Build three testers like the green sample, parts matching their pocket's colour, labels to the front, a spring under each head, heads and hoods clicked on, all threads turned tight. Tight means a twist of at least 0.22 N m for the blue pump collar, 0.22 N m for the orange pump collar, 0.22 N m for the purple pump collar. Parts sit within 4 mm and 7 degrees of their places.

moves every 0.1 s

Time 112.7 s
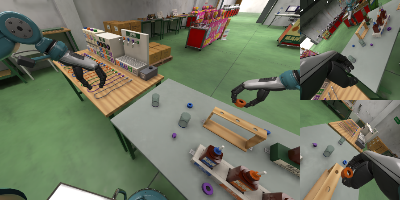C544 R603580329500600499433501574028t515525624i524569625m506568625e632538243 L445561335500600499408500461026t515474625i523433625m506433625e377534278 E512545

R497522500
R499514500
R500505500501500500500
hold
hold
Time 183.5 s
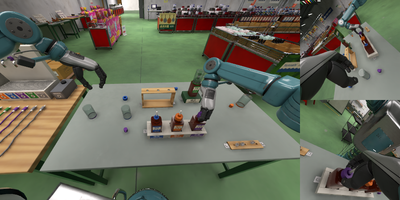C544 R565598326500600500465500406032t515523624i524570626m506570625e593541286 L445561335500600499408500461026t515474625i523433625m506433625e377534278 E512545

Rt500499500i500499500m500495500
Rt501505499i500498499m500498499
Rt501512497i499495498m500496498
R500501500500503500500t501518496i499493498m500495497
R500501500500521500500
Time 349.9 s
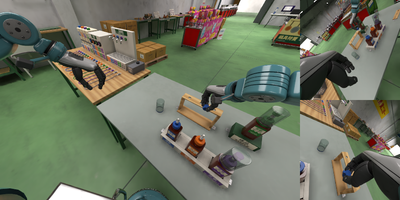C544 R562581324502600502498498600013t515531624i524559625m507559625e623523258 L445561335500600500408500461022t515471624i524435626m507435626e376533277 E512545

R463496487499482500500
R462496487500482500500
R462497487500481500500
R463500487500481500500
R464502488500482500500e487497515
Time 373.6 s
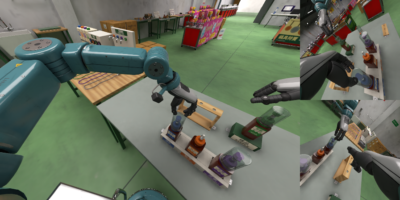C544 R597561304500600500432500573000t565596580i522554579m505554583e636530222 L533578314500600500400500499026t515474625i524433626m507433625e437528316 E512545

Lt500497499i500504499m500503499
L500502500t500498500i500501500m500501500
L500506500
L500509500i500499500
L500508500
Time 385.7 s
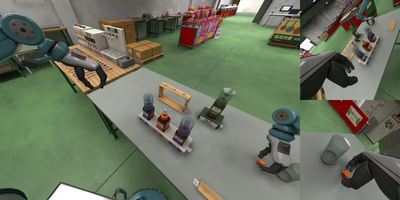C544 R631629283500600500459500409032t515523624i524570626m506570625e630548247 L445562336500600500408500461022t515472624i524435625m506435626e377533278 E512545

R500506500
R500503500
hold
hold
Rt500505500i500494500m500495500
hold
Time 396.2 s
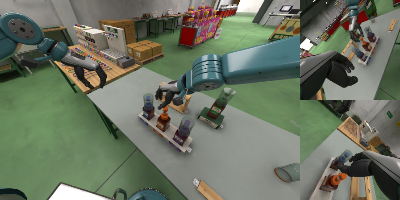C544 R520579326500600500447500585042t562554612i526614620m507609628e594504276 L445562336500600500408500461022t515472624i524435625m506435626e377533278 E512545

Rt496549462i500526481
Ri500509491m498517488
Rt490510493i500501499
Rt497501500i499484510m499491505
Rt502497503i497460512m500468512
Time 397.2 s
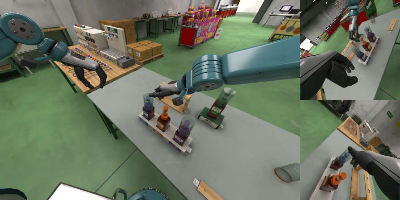C544 R520579326500600500447500585000t564596579i523582606m505586613e594504276 L445562336500600500408500461022t515472624i524435625m506435626e377533278 E512545

hold
R501501500i499487493m500485491
R501503499501500499500
R502506497502500498500i500488492m500487492
R502507497503500498500i500490491m500489490
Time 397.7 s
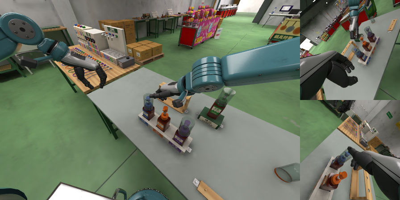C544 R520581326502600501447500585000t564596579i522568598m505570603e594504276 L445562336500600500408500461022t515472624i524435625m506435626e377533278 E512545

R502508496504500498500i500491491m500490490
R502508496504501498500i500492490m500491489e498500501
R502508496503500497500i500493490m500493489
R503507497503500497500i500494490m500493489
R503508497504500498500i500494489m500493488
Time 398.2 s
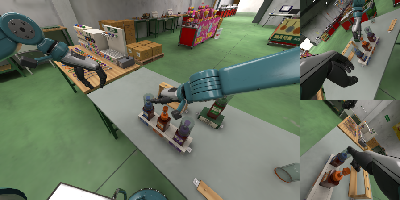C544 R522585324506599508447497585000t564596579i522555582m505556586e593504276 L445562336500600500408500461022t515472624i524435625m506435626e377533278 E512545

R503507497504500498500i500494489m500493488
R502507496503500497500i500500499m500500499
R502508496503500497500t499500500i500500499m500500499
R502508496503500498500t497501500i500500499m500500499
R502506498503500498500t496502500i500500499m500500498
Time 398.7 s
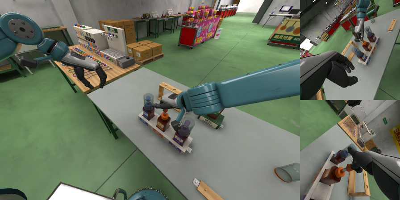C544 R523589322510598514447493585000t563596579i522551574m505552578e594507278 L445562336500600500408500461022t515472624i524435625m506435626e377533278 E512545

R501503498502500499500t495502499i500500498m500500498
Rt495502499i500500498m500500498
Rt496502499m500499497
Rt496501499i500500498
Rt507497501i500498499m500498498
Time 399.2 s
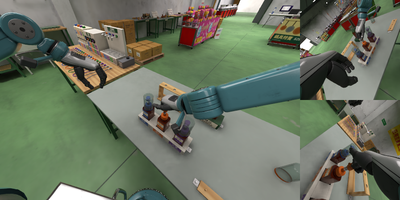C544 R524590322511598516447492584000t557599578i522551571m505551574e594508278 L445562336500600500408500461022t515472624i524435625m506435626e377533278 E512545

R500502500m500498499
R500505500t507497501
R500507500
R500507500
R500506500e498502502
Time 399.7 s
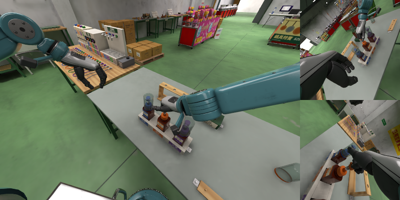C544 R523591322511598517447492584000t564596579i522549570m505549573e594510279 L445562336500600500408500461022t515472624i524435625m506435626e377533278 E512545

R501508500e497501502
R501510500e498505503
R502512499
R502514499
R502515499
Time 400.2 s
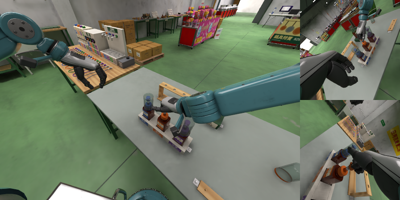C544 R523593322510598518447490584000t564596579i522549570m505549572e593511280 L445561336500600500408500461022t515472624i524435625m506435626e377533278 E512545

R502512498m500500502
hold
hold
R502506499i500499502
R502501499
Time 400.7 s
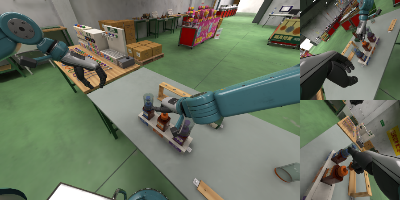C544 R523593322510598518447490584000t564596579i523549570m505549573e594511280 L445561336500600500408500461022t515472624i524435625m506435626e377533278 E512545

R501495500
R500489500
R500484500496500501500i500500499
R501483501493500504500m500500499e502484490
R502482502492500506500i500501499
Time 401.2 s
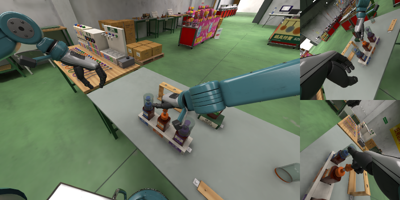C544 R524587322508599511447495585000t564596579i523549571m505549574e594505276 L445561336500600500408500461022t515472624i524435625m506435626e377533278 E512545

R502483501492500506500
R501485501493500505500
R500488501494500504500
R500493500
R500497500499500501500
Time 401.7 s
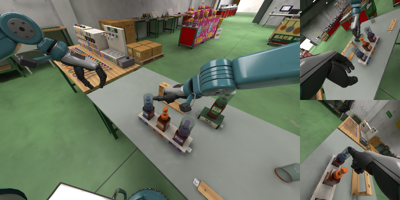C544 R524580322500600500447500585000t564596579i523549570m505549573e597501272 L445561336500600500408500461022t515472624i524435625m506435626e377533278 E512545

R500500500
hold
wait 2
Rt502497502i500498504m500500501
Rt512479514i499496524m500499511
Rt507448533i499512546m500507531
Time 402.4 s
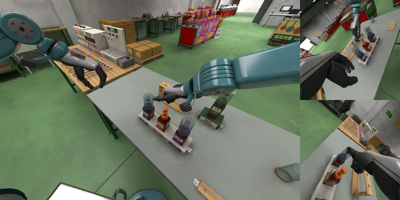C544 R524580322500600500447500585000t568591583i522546578m505548576e597501272 L445561336500600500408500461022t515472624i524435625m506435626e377533278 E512545

Rt480420542i500543549m501535547
Rt444413530i502556529m501551540
Rt450441514i503542508m501548520
Rt465468500m501525503
Rt487487497i501507498m501512499
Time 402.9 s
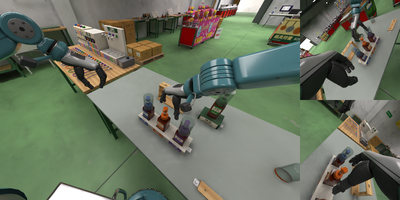C544 R524580322500600500447500585093t523493625i524602626m506601626e597501272 L445561336500600500408500461022t515472624i524435625m506435626e377533278 E512545

Rt492494498i500504499
Rm500504500
hold
R503495500500503500500t499505501i500491501m500493500
R509485501500507500500t500511501i500485501m500487500e502488490
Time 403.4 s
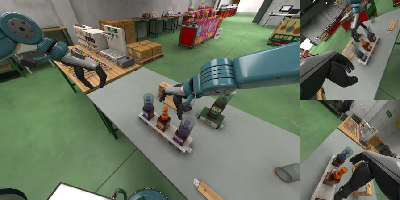C544 R524579322500600500449500586096t515489623i524603625m507605625e597501272 L445561336500600500408500461022t515472624i524435625m506435626e377533278 E512545

R519477502500512500500t500512501i500486500m500487500
R530474502500516500500t500513500i500489500m500487500
R539475500500519500500t500511500i500495500m500495500
R544478499500519500500t500505500i500496500m500495500
R545481497500519500500t500502500i500499500m500499500
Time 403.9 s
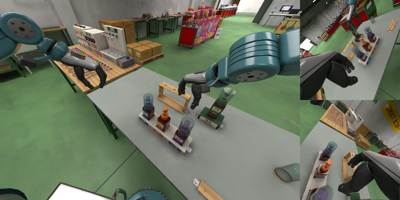C544 R541566322500600500476499597066t515506624i524587625m506589625e605495260 L445561336500600500408500461022t515472624i524435625m506435626e377533278 E512545

R545484495499519499500t500508500i500495500m500495500e523503476
R545486494499519499500t500501500i500499500m500499500e525510478
R546488493500519500500t500509500i500495500m500495500e525514478
R546490491500519500500t500498500i500502500m500499500e522512476
R546490489500520499500e521515478
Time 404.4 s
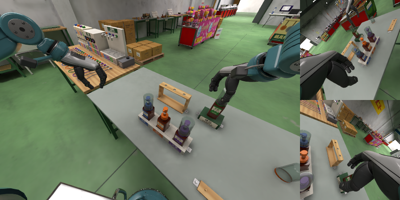C544 R566559319499600500512500599056t515512624i524582625m506584625e619500246 L445562336500600500408500461022t515472624i524435625m506435626e377533278 E512545

R546492487500520499500m500501500
R546495486500519499500m500501500e518516477
R546496484499519499500e517519478
R545497483499519500500
R544500482500519500500
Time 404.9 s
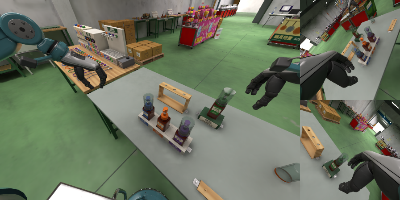C544 R589556312500600500543500590062t515509624i524585625m506585625e629510234 L445562336500600500408500461022t515472624i524435625m506435626e377533278 E512545

R544501480500519499500e513522477
R543503478499519499500
R542506478499519499500
R541508477500519499500
R540511475500519499500
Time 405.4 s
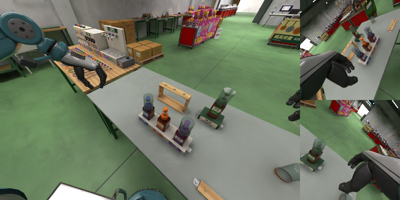C544 R614558299500600500575500566062t515509624i524585625m506585625e635522221 L445562336500600500408500461022t515472624i524435625m506435626e377533278 E512545

R539514474500520500500
R537517474499519500500
R534520475499519500500
R532524474500519499500
R530528475500519499500
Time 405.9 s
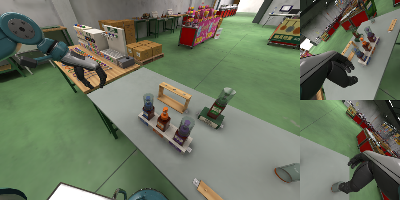C544 R632567287499600500592501539062t515509624i524585625m506585625e636536209 L445562336500600500408500461022t515472624i524435625m506435626e377533278 E512545

R526532476500519499500
R522536479499519500500
R519540481499519500500
R515543485500519500500
R510545489500519499500
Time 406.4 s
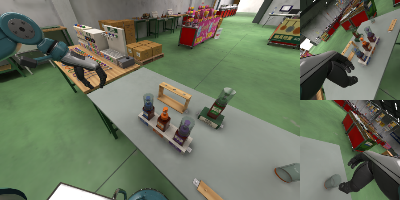C544 R645588274499600500600501500062t515509624i524585625m506585625e635544202 L445562336500600500408500461022t515472624i524435625m506435626e377533278 E512545

R506541493500517499500
R503533497500513500500
R501521499500509500500
R500509500
hold
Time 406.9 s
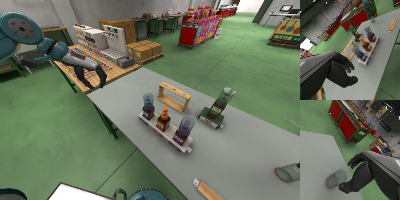C544 R647603272500600500598500479062t515509624i524585625m506585625e636541207 L445562336500600500408500461022t515472624i524435625m506435626e377533278 E512545

hold
R500499500
hold
R499502500
R499507500
R499513501
R499519500
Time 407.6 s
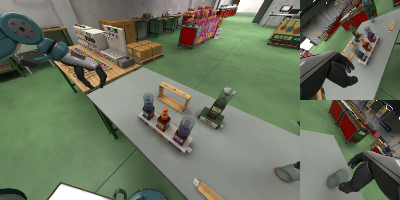C544 R647605272500600500598500479062t515509624i524585625m506585625e636541208 L445562336500600500408500461022t515472624i524435625m506435626e377533278 E512545

R499520500
R500519500
R500515500
R500510500501500500500
R500505500
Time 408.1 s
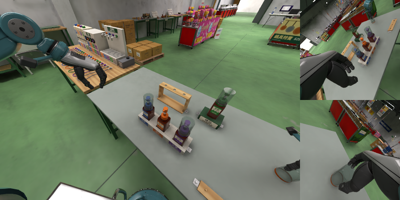C544 R647615272500600500598500479062t515509624i524585625m506585625e636541211 L445562336500600500408500461022t515472624i524435625m506435626e377533278 E512545

hold
hold
Rt500503500i500497500m500497500
Rt500505500i500495500m500495500
Rt500505500i500495500m500495500
Rt500505500i500495500m500495500
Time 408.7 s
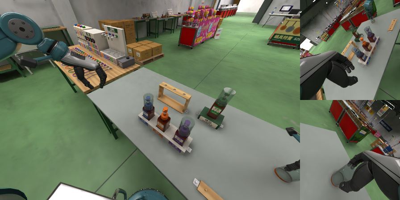C544 R647615272500600501598500479054t515512624i524581625m506581625e636541211 L445562336500600500408500461022t515472624i524435625m506435626e377533278 E512545

Rt500504500i500495500m500495500
Rt500504500i500495500m500495500
Rt500499500i500495500m500495500
Rt500502500i500499500m500499500
Rt500507499i500499499m500499499
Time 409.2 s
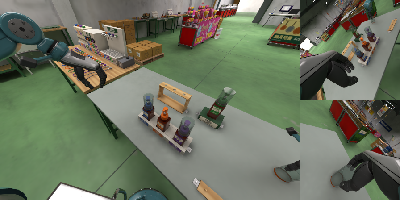C544 R647615272500600501598500479048t515513625i524576625m506576625e636541211 L445562336500600500408500461022t515472624i524435625m506435626e377533278 E512545

Rt501512498i500498499m500498499
R500499500i500496500m500496499
R500494500t500510499i499494500m500494499
R500488500
R500482500
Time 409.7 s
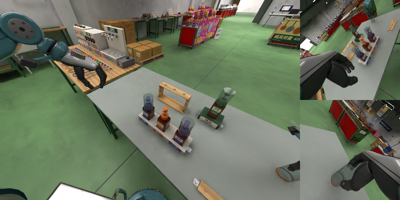C544 R647613272500600501598500479046t515516624i524577625m506576625e636541209 L445562336500600500408500461022t515472624i524435625m506435626e377533278 E512545

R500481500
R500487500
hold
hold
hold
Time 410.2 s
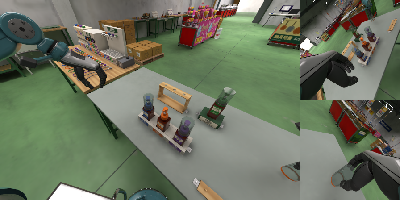C544 R647607272500600501598500479046t515516624i523576625m506576625e636541208 L445562336500600500408500461022t515472624i524435625m506435626e377533278 E512545

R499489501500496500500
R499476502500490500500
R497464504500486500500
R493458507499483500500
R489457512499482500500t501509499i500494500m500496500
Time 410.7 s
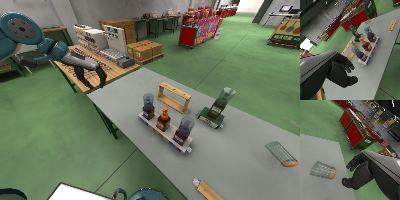C544 R645591275500600500600500502032t515525623i523572625m506571624e635543203 L445562336500600500408500461022t515472624i524435625m506435626e377533278 E512545

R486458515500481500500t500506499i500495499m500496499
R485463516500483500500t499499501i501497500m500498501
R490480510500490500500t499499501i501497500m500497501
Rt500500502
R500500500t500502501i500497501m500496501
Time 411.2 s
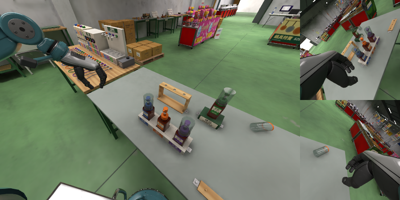C544 R640579280500600500598500522025t515527624i524566625m506567625e636541204 L445562336500600500408500461022t515472624i524435625m506435626e377533278 E512545

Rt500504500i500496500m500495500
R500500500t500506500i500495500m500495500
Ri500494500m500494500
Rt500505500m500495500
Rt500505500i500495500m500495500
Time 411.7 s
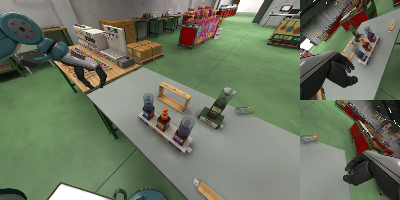C544 R640579280500600500598500521010t515534625i524559626m506559625e635541204 L445562336500600500408500461022t515472624i524435625m506435626e377533278 E512545

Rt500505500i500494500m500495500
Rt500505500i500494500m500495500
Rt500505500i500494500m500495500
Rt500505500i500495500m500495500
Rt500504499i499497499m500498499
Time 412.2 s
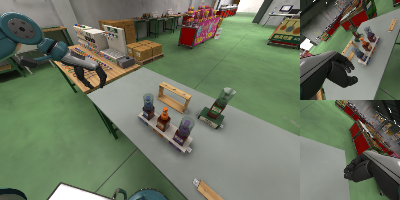C544 R640579280500600500598500521000t515541625i524552626m506552626e636541204 L445562336500600500408500461022t515472624i524435625m506435626e377533278 E512545

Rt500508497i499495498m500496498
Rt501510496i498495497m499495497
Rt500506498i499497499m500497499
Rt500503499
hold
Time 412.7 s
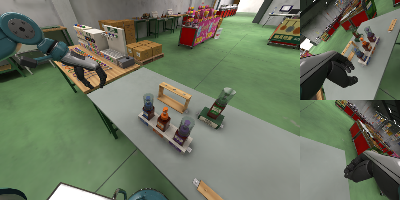C544 R640579280500600500598500521000t515542624i524551625m507551625e636541204 L445562336500600500408500461022t515472624i524435625m506435626e377533278 E512545

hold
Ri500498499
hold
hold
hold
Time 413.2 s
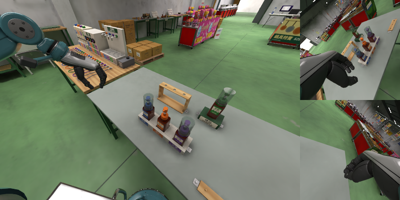C544 R640579280500600500598500521000t515542624i524550625m507550625e636541204 L445562336500600500408500461022t515472624i524435625m506435626e377533278 E512545

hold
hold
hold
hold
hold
